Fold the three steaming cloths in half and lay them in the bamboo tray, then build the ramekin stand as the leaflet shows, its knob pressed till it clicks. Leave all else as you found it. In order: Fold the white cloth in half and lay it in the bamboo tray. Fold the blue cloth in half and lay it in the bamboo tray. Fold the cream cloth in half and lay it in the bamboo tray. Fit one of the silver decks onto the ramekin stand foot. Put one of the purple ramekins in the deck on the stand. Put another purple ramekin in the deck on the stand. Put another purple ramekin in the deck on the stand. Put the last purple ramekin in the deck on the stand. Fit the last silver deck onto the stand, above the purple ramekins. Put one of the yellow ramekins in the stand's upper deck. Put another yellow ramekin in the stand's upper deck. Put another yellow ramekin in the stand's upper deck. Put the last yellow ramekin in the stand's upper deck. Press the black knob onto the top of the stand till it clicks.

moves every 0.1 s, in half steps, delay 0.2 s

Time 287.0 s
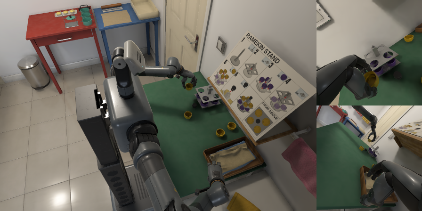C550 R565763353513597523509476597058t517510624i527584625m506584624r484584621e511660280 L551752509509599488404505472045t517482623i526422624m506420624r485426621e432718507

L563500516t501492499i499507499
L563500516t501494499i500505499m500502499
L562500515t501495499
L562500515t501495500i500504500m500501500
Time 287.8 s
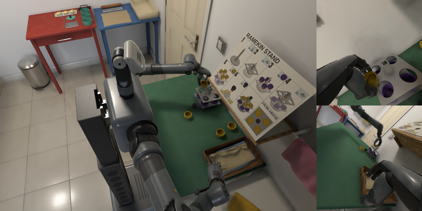C550 R565763353513597523509476597058t517510624i527584625m506584624r484584621e511660280 L578752514509599488404505472046t517483624i526421625m506420625r485427621e459720510

L537504485t501493499
L524502490502498499500i500505499
Lt501494499
L502500499
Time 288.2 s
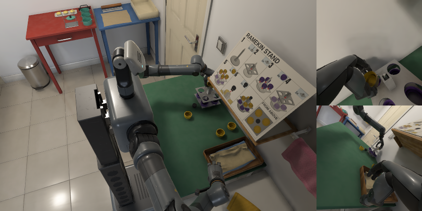C550 R565763353513597523509476597058t517510624i527584625m506584624r484584621e511660280 L588753512509599488404505472045t517483623i526422625m506420625r485427621e470720508

L500500500
Lt501492499i500506499
Lt501490499
L502500499
L501502497m500503500
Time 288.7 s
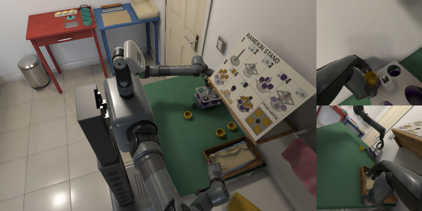C550 R565763353513597523509476597058t517510624i527584625m506584624r484584621e511660280 L589753511509599488404505471045t517483623i526422625m506420625r485427621e471720507

L504504495t501491499
L506506494
L504510498
L500512500t501493500i500505500m500502500
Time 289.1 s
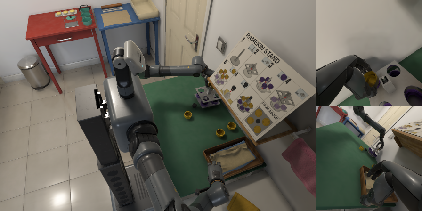C550 R565763353513597523509476597058t517510624i527584625m506584624r484584621e511660280 L589754511509599488404505471045t517482623i526422624m506420625r485427621e472720507

L500514500
L500512500
L500508500t501494499i500504499m500502499
L500504500t501496499m500501499
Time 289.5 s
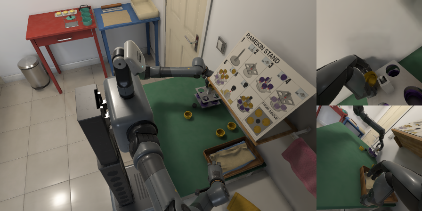C550 R565763353513597523509476597058t517510624i527584625m506584624r484584621e511660280 L590756510509599488404505471045t517483624i526422625m506420625r485427621e472721506

Lt501497500i500503500
Lt501495499
Lt501491499i500505500m500502500
Lt501490499i500506500
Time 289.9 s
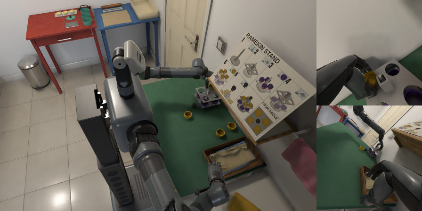C550 R565763353513597523509476597058t517510624i527584625m506584624r484584621e511660280 L590758510509599488404505471046t517483624i526422624m506420624r485427621e472722506

Lt501493499i500505499
Lt500498500i500502500m500501500
Lt500501500i500499500m500499500r500499500
Lt500502500i500498500r500498500
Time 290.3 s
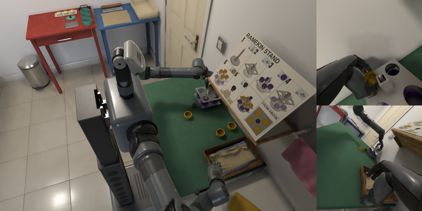C550 R565763353513597523509476597058t517510624i527584625m506584624r484584621e511660280 L590758510509599488404505471045t517482624i526421625m506420625r485427621e472722506

Lt500501500i500500499r500499500
Li500499500r500499500
Lt500503500i500497500m500497500r500497500
Lm500498500
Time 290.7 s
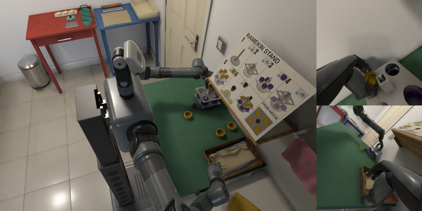C550 R565763353513597523509476597058t517510624i527584625m506584624r484584621e511660280 L590758510509599488404505471049t517484624i527420625m506419625r485426621e472722506

Lt500504500i500499500m500499500r499494500
Lm500501500r499494500
Lt500503500i500499500m500499500r499494500
Lt500504500i500497500m500497500r500495500
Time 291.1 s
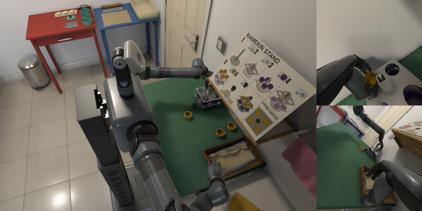C550 R565763353513597523509476597058t517510624i527584625m506584624r484584621e511660280 L590758510509599488404505471054t517487624i527417625m506417625r485422621e472722506

Lt500503500
hold
hold
hold
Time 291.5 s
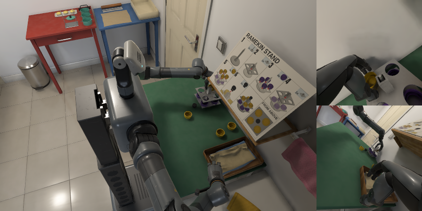C550 R565763353513597523509476597058t517510624i527584625m506584624r484584621e511660280 L590758510509599488404505471060t517491624i527415625m506415625r484415621e472722506

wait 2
L500492500
L496480502
L488468504
L477464508
L458472515
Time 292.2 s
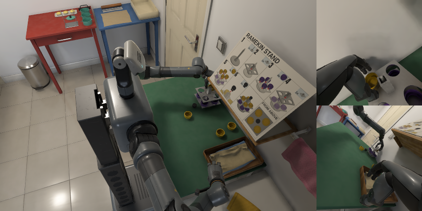C550 R565763353513597523509476597058t517510624i527584625m506584624r484584621e511660280 L589755511509599488404506471060t517491624i527415625m506415625r484415621e472721506

L442482519
L433492506501502502500
L432498491501504502500t500501500r500499500
L433502481501504502500e434492508
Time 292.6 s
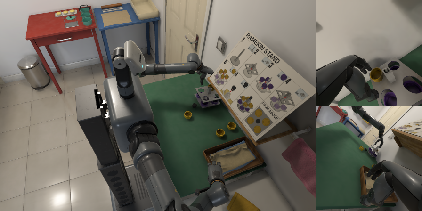C550 R565763353513597523509476597058t517510624i527584625m506584624r484584621e511660280 L579749514509599489404506471060t517491624i527415625m506415625r484415621e464719510

L434502474501504502500
L435502471501504502500
L438504472501504502500i500499500m500499500
L446504467501504502500
